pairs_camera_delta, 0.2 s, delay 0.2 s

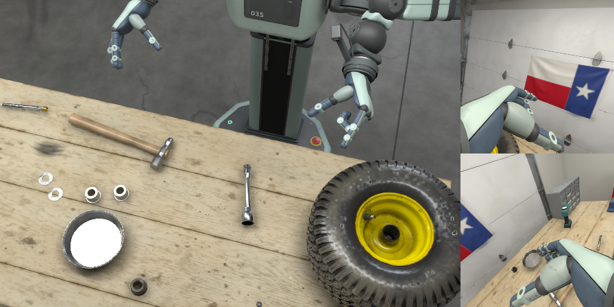R -199 -210 1127, 33 94 -6, -92 33 19, 81, tips 13 -10 103, 18 89 104, 3 90 105, -11 90 102. L 178 -47 957, -74 67 6, -53 -63 58, 56, tips 13 8 104, 13 -85 105, 5 -36 63, -9 -34 55. Camera 1271, -2 -48 -88

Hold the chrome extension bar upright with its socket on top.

R: position x=+1 y=+0 z=+0 | L: position x=-26 y=+24 z=+68 rotation rx=-8.2 ry=+21.9 rz=+6.5 grip=-25 thumb thumb_x=+0 thumb_y=-18 thumb_z=-13 index index_x=+0 index_y=+17 index_z=-13 middle middle_x=+0 middle_y=+0 middle_z=-1 ring ring_x=+0 ring_y=+0 ring_z=+0
